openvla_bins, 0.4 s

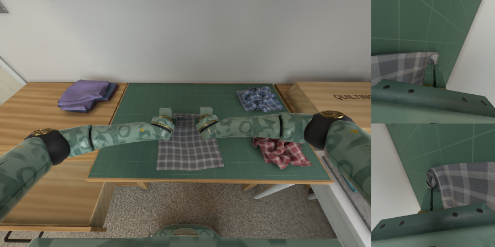R 82 -35 665, 0 -24 97, -1 97 24, 3. L -80 -31 665, 1 -24 97, 1 -97 -24, 2. Base. Head 0 52. Camera 1323, 0 -62 -78

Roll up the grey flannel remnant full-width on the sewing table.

128 134 125 133 128 128 10 128 133 125 133 128 128 11 128 128 128 128 128
